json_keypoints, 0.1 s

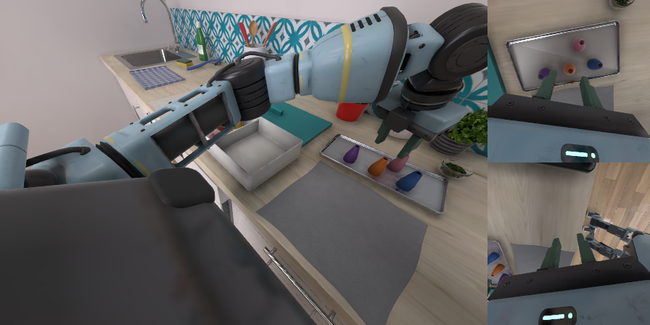R 371 -212 1058, 0 -1 -100, -93 -37 0, 32. L 643 58 1001, 28 -9 -96, -32 -95 -1, 46. Base. Head 49 46. Camera 188 61 1245, 45 53 -72, 76 -65 0
{"right": {"points": [371.1, -211.0, 1178.1, 395.1, -202.3, 1057.9, 346.7, -221.7, 1058.2]}, "left": {"points": [610.2, 68.9, 1116.0, 632.9, 27.4, 1000.9, 654.0, 89.5, 1001.4]}, "base": [0.0, 0.0, 0.000], "head": [0.862, 0.798]}

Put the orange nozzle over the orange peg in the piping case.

{"right": {"points": [370.6, -210.6, 1178.4, 394.7, -201.9, 1058.3, 346.3, -221.3, 1058.5]}, "left": {"points": [612.7, 63.9, 1096.1, 636.2, 22.1, 981.3, 657.3, 84.3, 981.8]}, "base": [0.1, 0.2, 0.000]}
